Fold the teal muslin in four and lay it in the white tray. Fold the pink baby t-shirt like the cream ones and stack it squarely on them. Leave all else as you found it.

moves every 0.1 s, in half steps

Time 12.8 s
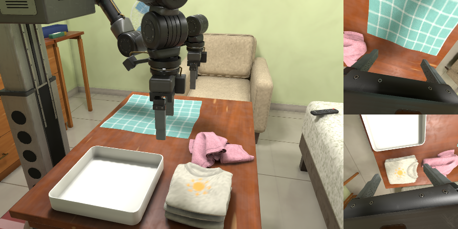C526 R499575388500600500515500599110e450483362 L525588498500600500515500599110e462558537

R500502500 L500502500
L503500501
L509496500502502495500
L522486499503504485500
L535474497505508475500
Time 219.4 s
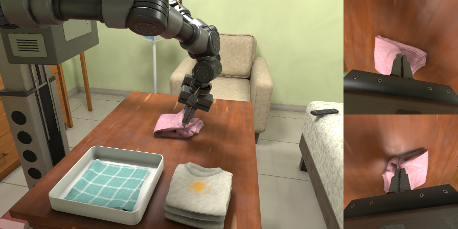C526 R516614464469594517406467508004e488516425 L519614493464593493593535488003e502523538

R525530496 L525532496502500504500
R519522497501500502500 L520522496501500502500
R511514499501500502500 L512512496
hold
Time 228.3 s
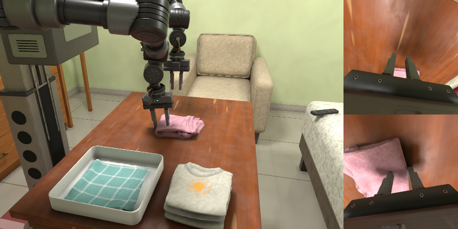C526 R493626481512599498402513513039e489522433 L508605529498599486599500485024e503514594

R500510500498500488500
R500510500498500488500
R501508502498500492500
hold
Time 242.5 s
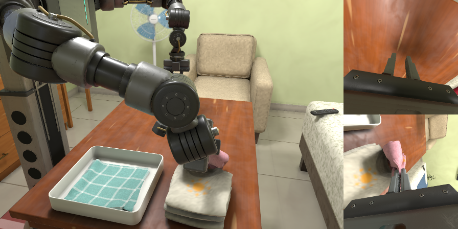C526 R523593390521559578516419557004e450526362 L508605529498599486599500485024e503514594

R492510472
R495508478
R496506488
hold
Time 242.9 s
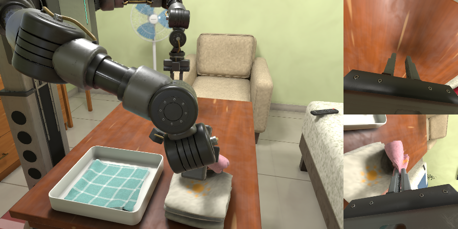C526 R521595386521559578516419557004e451526363 L509605529498599486599500485024e503514594

hold
hold
hold
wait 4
R500506496
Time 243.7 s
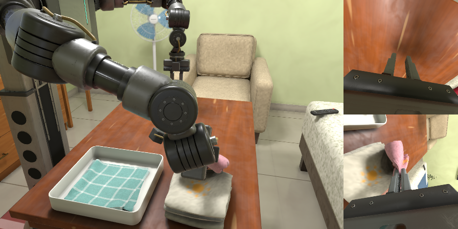C526 R521595386521559578516419557004e451526363 L508605529498599486599500485024e503514594

R499512494
R497518490
R498520488
R496524484501498497500
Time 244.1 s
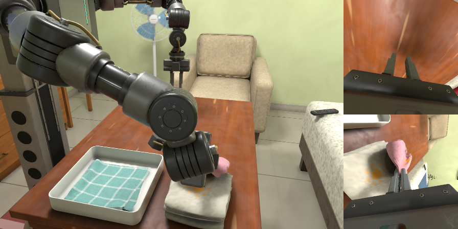C526 R521598384521559578515419557004e452527364 L508605529498599486599500485024e503514594

R495526482
R496524480500500500500
R495522478
R494520476
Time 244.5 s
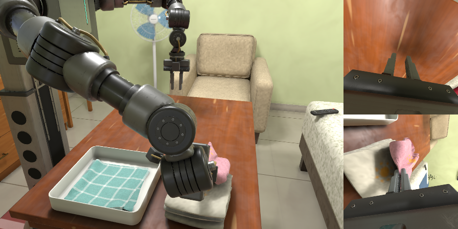C526 R520603379521559578515419557004e454531367 L509605529498599486599500485024e503514594

R493520474
R496516475
R495516473
R492514472
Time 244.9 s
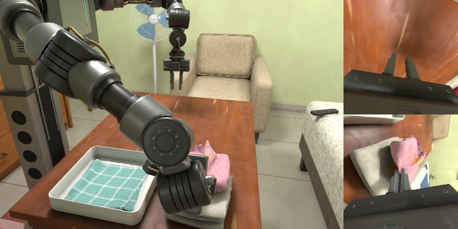C526 R518606374521559578515419557004e456535369 L509605529498599486599500485024e503514594

R492512472
R494510472
R496510475
R497508481
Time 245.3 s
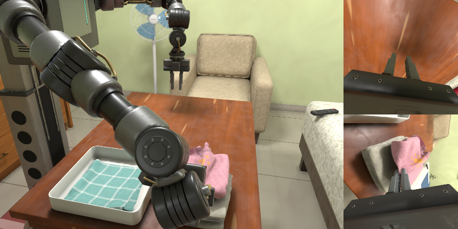C526 R517607369520559578515419557004e457540372 L508605529498599486599500485024e503514594

R497506486
hold
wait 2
R501502497
hold
